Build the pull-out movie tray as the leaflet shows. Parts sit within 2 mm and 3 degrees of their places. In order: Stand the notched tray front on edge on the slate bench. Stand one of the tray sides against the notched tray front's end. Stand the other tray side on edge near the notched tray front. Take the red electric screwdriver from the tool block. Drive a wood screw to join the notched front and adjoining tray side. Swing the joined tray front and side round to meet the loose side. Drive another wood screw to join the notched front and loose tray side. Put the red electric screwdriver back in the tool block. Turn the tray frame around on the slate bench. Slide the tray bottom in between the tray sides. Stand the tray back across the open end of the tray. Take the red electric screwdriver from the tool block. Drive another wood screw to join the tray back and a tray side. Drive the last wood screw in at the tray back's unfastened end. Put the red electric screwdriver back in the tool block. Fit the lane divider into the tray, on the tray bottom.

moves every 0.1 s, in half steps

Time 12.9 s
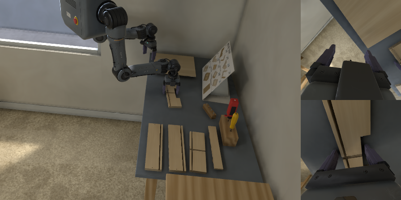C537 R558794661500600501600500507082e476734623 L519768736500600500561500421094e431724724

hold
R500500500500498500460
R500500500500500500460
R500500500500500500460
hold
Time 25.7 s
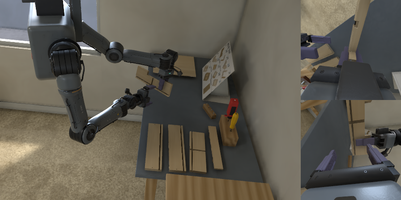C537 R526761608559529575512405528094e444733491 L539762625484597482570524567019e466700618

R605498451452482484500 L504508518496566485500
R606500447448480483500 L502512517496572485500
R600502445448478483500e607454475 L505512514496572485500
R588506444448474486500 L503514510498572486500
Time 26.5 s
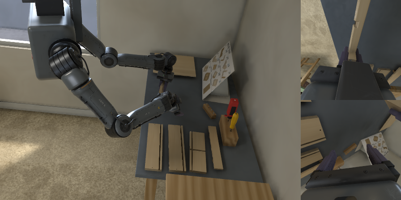C537 R565763584545569557468453582094e485713484 L540769630491599490593505464019e458710620

R540518437452462494500 L502524497500572490500
R530520437454458495500 L502526494503572490500
R522522439455456496500 L503528492503572490500
R512524438457454500500 L501530488502572491500
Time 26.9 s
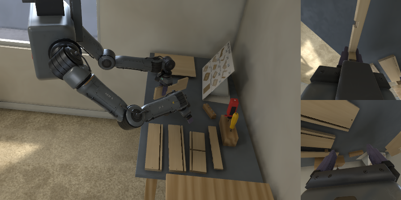C537 R572767570533585541440485579094e496702487 L541775628494600495559499419019e455713619

R503526437459452501500 L501530486503572492500
R494528435460450503500 L502530484503570492500
R485532434462450507500 L501530483503564492500
R475534433463448509500 L500524487504548495500
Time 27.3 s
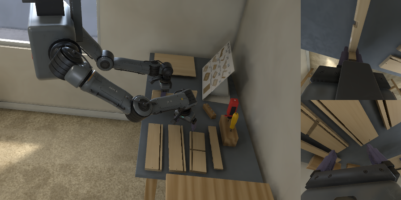C537 R571774555519595524415503552094e503693491 L541782625498600499508499400019e452715620

R466534432464448511500 L502514491502530497500
R460534434470448513500 L502504497500514497500
R458534440474452515500 L501500498
R464528455479464511500
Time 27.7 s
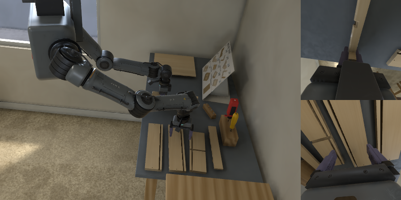C537 R564780542506600507402504519094e505689494 L541784623499600500494500400019e452715620

R475516473487478508500
R488506486495490504500 L502498501500500497500
hold
hold
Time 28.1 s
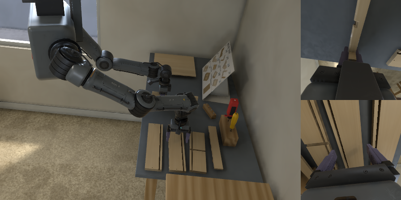C537 R559784537500600499400500503094e505690494 L541784623499600500494500400019e452715620

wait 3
R500500500
hold
hold
L503498500
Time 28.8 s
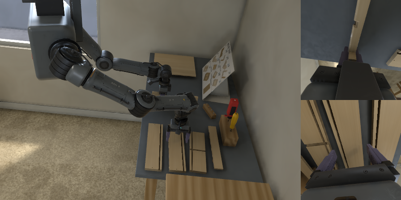C537 R559784537500600499400500504094e505690494 L541784624499600500494500400019e452715620

hold
hold
L502498501
hold
R502508501 L502502501500500497500
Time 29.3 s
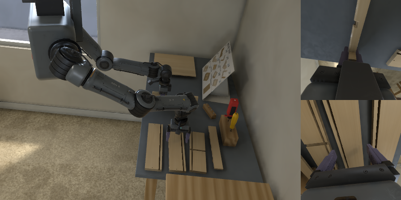C537 R559784537500600499400500504094e505690494 L541784624499600500494500400019e452715620

R502520504499498502500 L502508501
R502532504 L500514500
R502540504 L502520501500498497500
R500540500 L502520501501498496500
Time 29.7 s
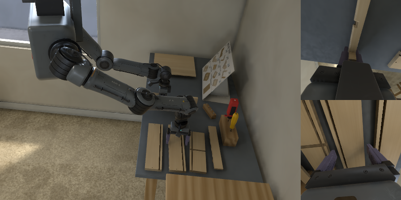C537 R559790537499600499400499503094e505691500 L541787624500600500494500400019e452715620

R500528500 L500514500
R502516501 L500506500
L503500500
L503500500
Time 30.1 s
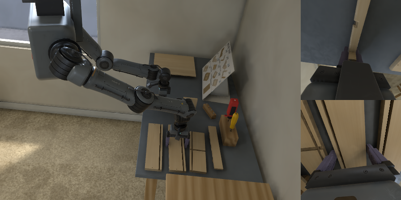C537 R559794537499600499400499503094e504692504 L541789624501600500495500400019e452715620

hold
R500500500500500500460
R500500500500500500460
R500500500500500500460
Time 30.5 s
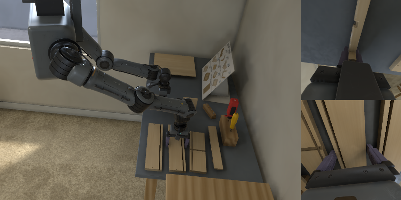C537 R559794537499600499400500503093e504692504 L541790624501600500495500400019e452715620

hold
R500500500500500500490
R500500500500500500490
R500500500500500500490
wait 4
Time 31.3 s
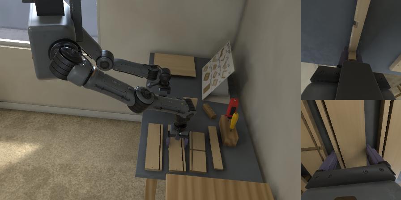C537 R559794537500600499400500503085e504692504 L541790624501600500495500400019e452715620

L500500500500500500523
hold
hold
hold
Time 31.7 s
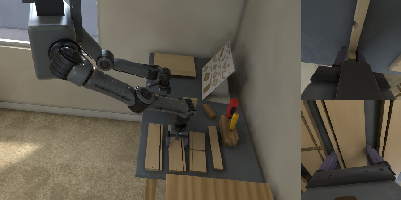C537 R559794537500600499400500503085e504692504 L541789624501600500495500400041e452715620

hold
hold
R500490500 L500490500
R500476500 L500474500
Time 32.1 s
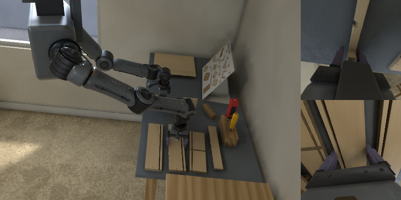C537 R559793537500600499400500503085e504692503 L541788624501600500495500400042e452715620

R501456506502502497500 L500452500
R499434512505510494500 L502428501
R495426524510522490500e502490431 L500416500
R491428538515534484500 L500412500
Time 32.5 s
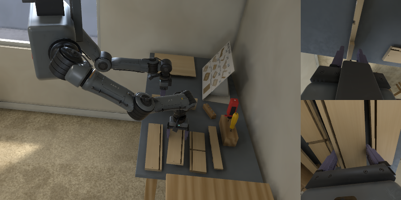C537 R559779541507600504401506516085e504690490 L541772624501600500495500400042e450717620

R488430552521544479500 L513414502500510500500
R489434557528548476500 L538422506501526498500
R494438561531548479500 L562424507505540496500
R498440562535548481500 L576424510506550495500
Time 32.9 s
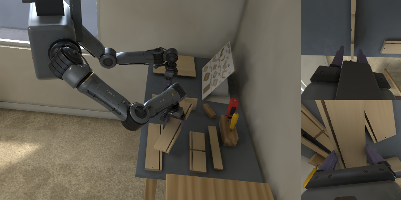C537 R556767552525595517413514548085e500694478 L548756625503600502477502403042e457710620

R500442563539548482500 L575422514506552495500
R500444560541546483500 L566418515508552496500
R502448560542544487500 L556414512508550496500
R508450559544542488500 L546408512507546498500
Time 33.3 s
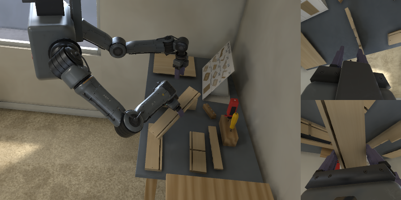C537 R557753567547582534442500581085e494700473 L564736628508600506438509422042e470694623

R511452558546540489500 L535406514507540498500
R512454560548538489500 L523406513507536498500
R514458561552534492500e480522503 L513422510506528499500
R515462559553532493500e486520512 L508446506503518500500
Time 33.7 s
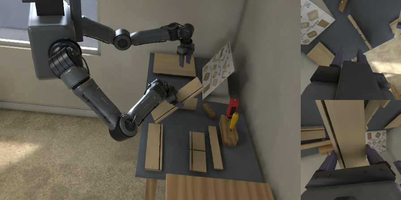C537 R560744580563563545466470589085e488706473 L569717631510599508421513441042e476682624

R520462560555530494500e485524524 L505470504503510500500
R522466560556526495500e485528536
R525468559558522496500e483528545
R530470560558520496500e482530557 L500500500
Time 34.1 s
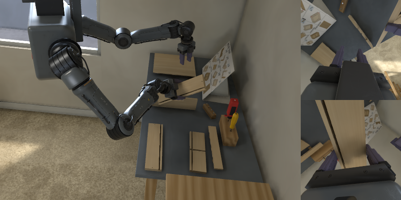C537 R565736593575539554482434573085e485712480 L569715631511599509419514443042e477680625

R531472561560518498500e482530567
R533478563561514499500e482526574
R537480561563510500500e481520581 L500500500
R540482560564508498500e482512589
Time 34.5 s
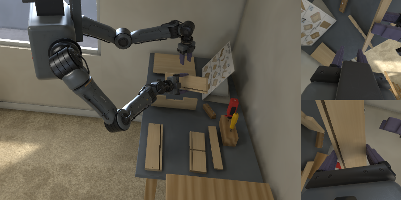C537 R572732604580517557489410542085e481718496 L569715631511599509419514443042e477680625

R541484559561504499500
R541486559558500499500
R534490548548498499500
R522496534533498500500
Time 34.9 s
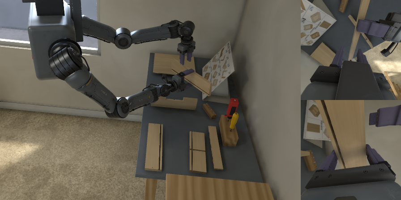C537 R580730616581491557489401500085e478717518 L569715631511599509419514443042e476680625

R513498520518498499500
hold
hold
hold
hold
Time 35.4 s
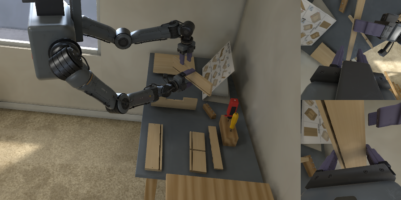C537 R582730618581487557489401492085e478715523 L569715631511599508419514443042e476680625

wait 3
R502498501
hold
hold
R500498500
hold
L500502500
L500516503
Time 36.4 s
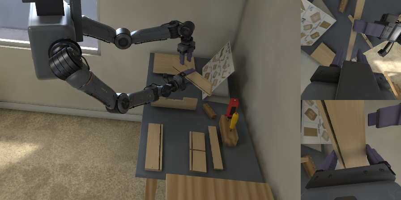C537 R582729618581487557489401492085e478714524 L569715631511599508419514443042e476681625

L502534504497502500500
L502550507
L505560506499502502500
L506562505
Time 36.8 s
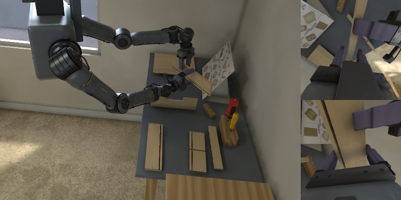C537 R582729618581487557489401492085e478714524 L570727632510599507418512444042e476682626

L505554504
L503540502
L503524502
L503510502
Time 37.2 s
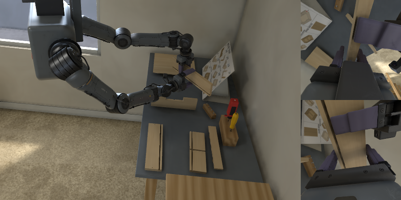C537 R582729618581487557489401492085e478714524 L570735633510599507418512444042e476681627

L502502501
hold
L500500500500498500460
L500500500500500500460
L500500500500500500460
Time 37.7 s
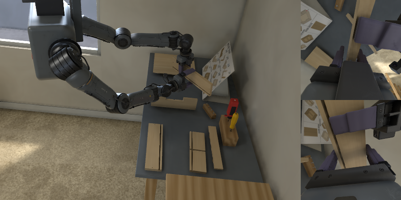C537 R582729618581487557489401492085e478714524 L570735633510599507418512444042e476682627

hold
L500498500500500500465
hold
L501500498
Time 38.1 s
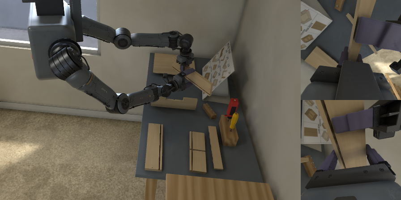C537 R582729618581487557489401492085e478715523 L570735633510599507419512443019e476682627

hold
hold
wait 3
R502498501500500500510
hold
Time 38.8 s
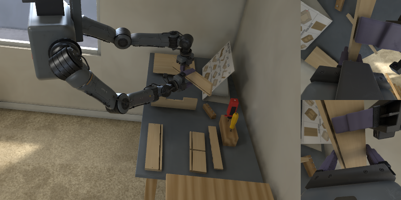C537 R582729618581487557490401492085e478715523 L571735633510599507419512443019e476681627

hold
hold
hold
R500502500
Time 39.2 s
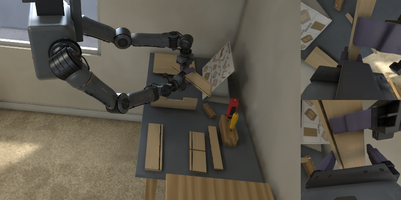C537 R582729618581487557489401492094e479714523 L570735633509599507418512444019e476681627

R492504494
R476506485
R459510469
R442514454497500500500e471540423
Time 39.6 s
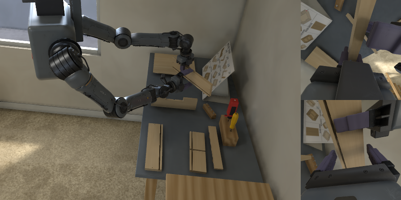C537 R577730615581487557490401492094e475719517 L570735633509599507418512444019e476681627

R442524438486500499500e473534407 L493504502498492499500
R457536425471502498500e481522400 L484514505497478498500
R469546419461500498500e490508397 L469528511494460498500
R476550416454500498500e496498399 L454542518491440498500
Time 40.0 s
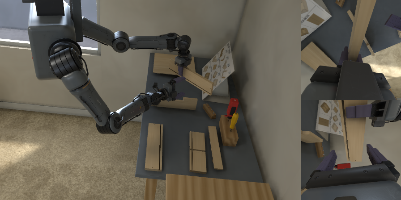C537 R567738599581498558489401512094e471724496 L567738634509599507429511430019e472689627

R477550417450498500500 L446550522491430498500
R476548422450496500500 L444550520491428498500
R477546427448492498500 L445548519491428498500
R478546430448490498500 L447548520493428500500
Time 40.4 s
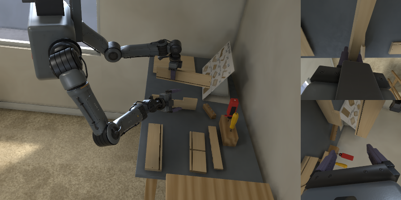C537 R562747583580517557488411544094e471721475 L556748638507600505471507405019e461705626

R476546432449488501500e512466428 L447548520494428501500
R476544436449486501500e514462435 L448546518493428500500
R477540437447484500500e515460444 L449546517493428500500
R476540442448480503500 L448544518494428501500
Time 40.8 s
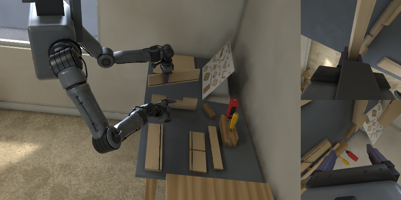C537 R556758566574542553480439577094e473713461 L543760642504600503534501406019e451715627

R474540445448476503500 L448544518497428500500
R474538448449474504500 L449544517497428500500
R472538454450472507500 L451542515496428502500
R473536457450468507500 L452542517496428502500
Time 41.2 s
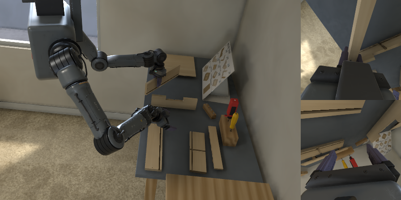C537 R550767555562564545465472589094e477705453 L531770646502600501579499439019e442721627

R473532459451466508500 L455538516497430500500
R472532461453462509500 L456538515499432502500
R471530465453460512500 L464530511499446502500
R471528468455458513500e538478519 L477520507500464503500
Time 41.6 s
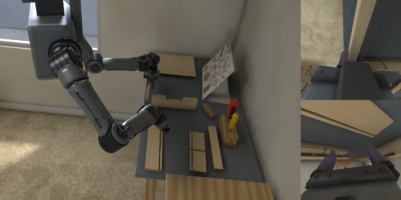C537 R543774546546582534441501580094e482699452 L521779649500600499599499485019e436725626

R471526473456454515500 L489508504502480501500
R471526475458452519500 L496502502
R467524480461450521500
R468522483465448523500
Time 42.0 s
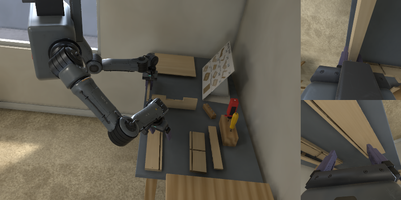C537 R537780540526595519415513551094e490696459 L520780649500600499600500494019e435725626

R467520487468446526500 L502498501500500500500
R469516491471446525500
R474512495477456523500e535486557
R483508499487470518500e530478543
